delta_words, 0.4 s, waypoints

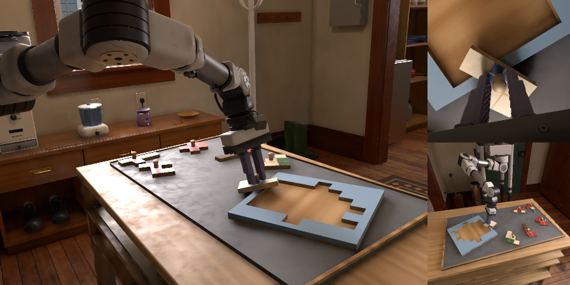R 84 331 824, 21 97 -13, -79 9 -60, 21. Base. Camera 382, -1 28 96, 100 5 0

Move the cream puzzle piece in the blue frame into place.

R up 5 close 21 B500500500
